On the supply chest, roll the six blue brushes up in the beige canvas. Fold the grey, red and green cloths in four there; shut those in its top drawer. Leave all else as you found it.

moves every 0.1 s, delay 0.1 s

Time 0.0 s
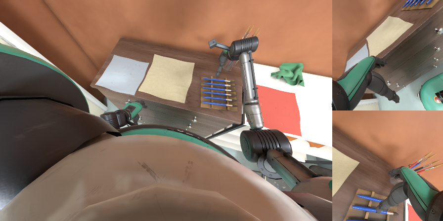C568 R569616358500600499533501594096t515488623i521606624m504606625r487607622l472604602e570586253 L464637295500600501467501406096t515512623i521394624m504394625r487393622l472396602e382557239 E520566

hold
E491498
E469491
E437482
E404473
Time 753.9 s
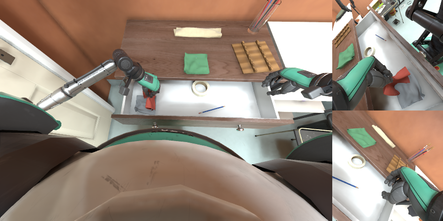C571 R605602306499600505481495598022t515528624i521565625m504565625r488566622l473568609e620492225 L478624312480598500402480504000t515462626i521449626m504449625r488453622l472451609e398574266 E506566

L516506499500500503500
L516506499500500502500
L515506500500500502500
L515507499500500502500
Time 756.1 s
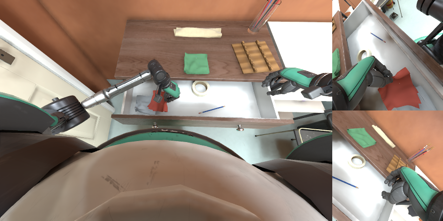C571 R605602306499600505481495598022t515528624i521565625m504565625r488566622l473568609e620492225 L500637311470596501405470504000t515462626i521449626m504449625r488453622l472451609e419584273 E506566

L511510499
L511511499
L511511499500500499500
L510511499500500498500
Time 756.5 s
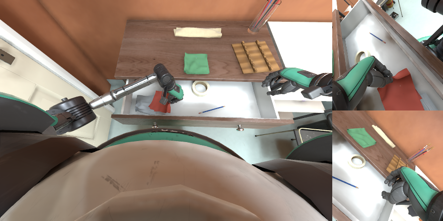C571 R605602306499600505481495598022t515528624i521565625m504565625r488566622l473568609e620492225 L505642311470595501405470504000t515462626i521449626m504449625r488453622l472451609e424585273 E506566

L510511499500500498500
L510512500500500498500
L510512499500500498500
L509511499500500498500
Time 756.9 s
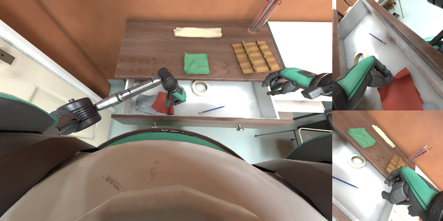C571 R605602306499600505481495598022t515528624i521565625m504565625r488566622l473568609e620492225 L510647311473596501404473504000t515462626i521449626m504449625r488453622l472451609e428587273 E506566

L509510499500500497500
L507510499500500497500
L506508499500500497500
L504505500
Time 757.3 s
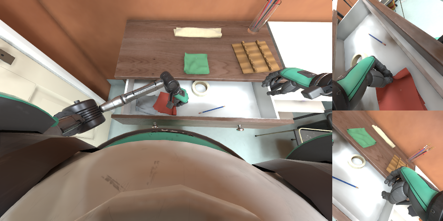C571 R605602306499600505481495598022t515528624i521565625m504565625r488566622l473568609e620492225 L514652311476597500403476504000t515462626i521449626m504449625r488453622l472451609e431588272 E506566

L502502500
hold
L500500500
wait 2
L501499500t500491497i499501499m500498500r499495501l499495501
L502499500501500499500t500503498i500491500m500489500r500489500l499488501
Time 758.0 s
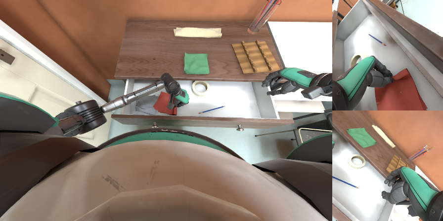C571 R605602306499600505481495598022t515528624i521565625m504565625r488566622l473568609e620492225 L515654311478597500403478504000t515462626i521449626m504449625r488453622l472451609e432588272 E506566

L502499500t500512499i500484500m500484501r499481500l499481501
L502499500t500514499i500484499m500487500r500486500l501487499
L502499500r500491500l501494499
L502499500t500504500i500496500r501495500l501495499
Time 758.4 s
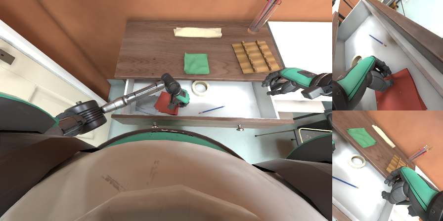C571 R605602306499600505481495598022t515528624i521565625m504565625r488566622l473568609e620492225 L516653311478598501402478504025t515473624i521433626m504433625r487435622l472433610e432588272 E506566

L501499500500499500500
Lr500498500
hold
hold
